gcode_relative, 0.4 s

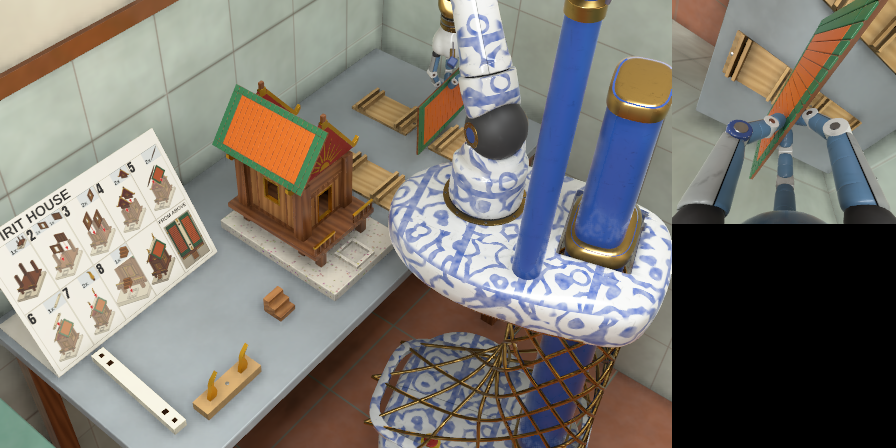R 248 -375 185, -2 0 -100, 97 -22 -2, 10, tips 0 -6 146, 13 10 148, -13 10 148. Base. Camera -162 1260 1408, 27 -65 -71, -92 -39 0

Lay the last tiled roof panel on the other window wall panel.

G91 G1 X39.9 Y70.1 Z52.4 A0.9 B3.9 C18.7 S0.0
